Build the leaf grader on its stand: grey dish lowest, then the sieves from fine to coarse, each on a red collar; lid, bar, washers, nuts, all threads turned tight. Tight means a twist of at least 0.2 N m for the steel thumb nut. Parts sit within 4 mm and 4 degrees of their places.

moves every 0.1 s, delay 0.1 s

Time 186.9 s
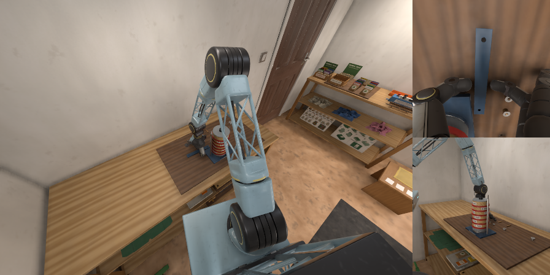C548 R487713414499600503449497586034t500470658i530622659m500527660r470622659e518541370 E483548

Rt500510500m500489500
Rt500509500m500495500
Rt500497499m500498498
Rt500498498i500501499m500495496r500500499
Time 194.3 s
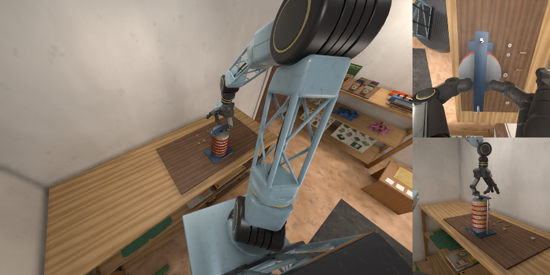C548 R526646415494600496443499582033t500470658i530618662m500526660r470620661e549508327 E483548

R465497532501507497500i500503498
R460507535501508497500
R462518534502508498500
R465528532502508498500
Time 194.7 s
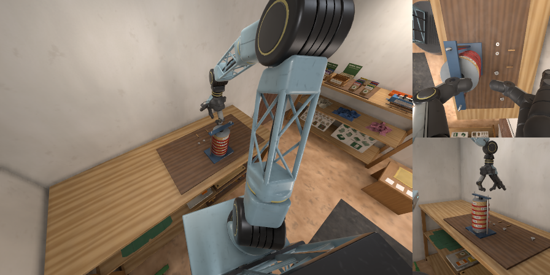C548 R513644427497600498452501587033t500470658i530625657m500527660r470625657e543512336 E483548

R471538526502507499500
R478546520502504499500
R486551513502503500500
R492554508502502500500e493525531
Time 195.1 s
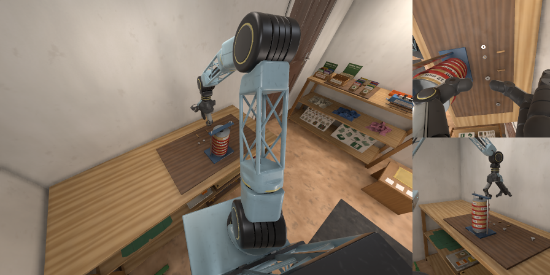C548 R501657437499600499460501592033t500470658i530625657m500527660r470625657e536522352 E483548

R497557504
R499557501
R500555499
R501553499
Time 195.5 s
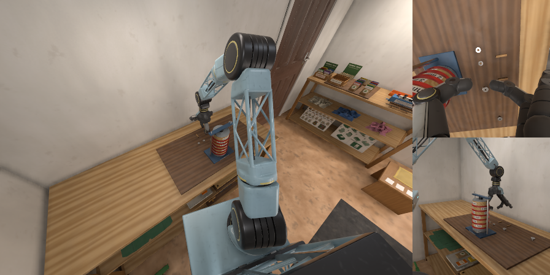C548 R497680441500600500462500593033t500470658i530625657m500527660r470625657e532533365 E483548

R501544499
R501531499
R501517499
R501507500
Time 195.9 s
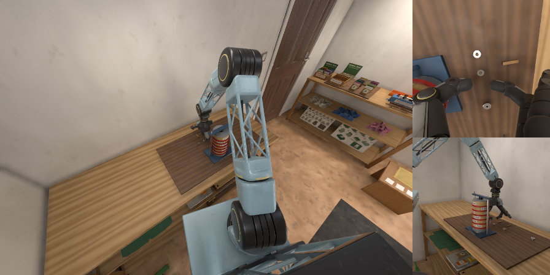C548 R497702441500600500462500592033t500470658i530625657m500527660r470625657e529543374 E483548

hold
hold
hold
R499506500t500504500m500496500
R499512499t500505500m500495500
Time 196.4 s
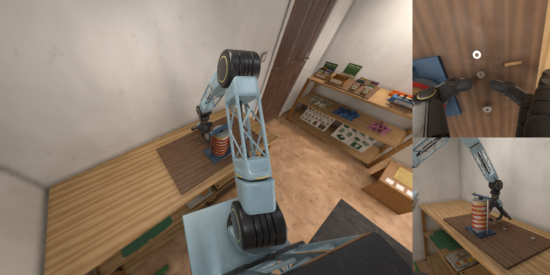C548 R497704441500600501462499592033t500470658i530625657m500527660r470625657e529544375 E483548

R499515499t500505500m500495500
R500513500t500504500
R501509500t500500499m500497499
R500506500t500499500m500499500
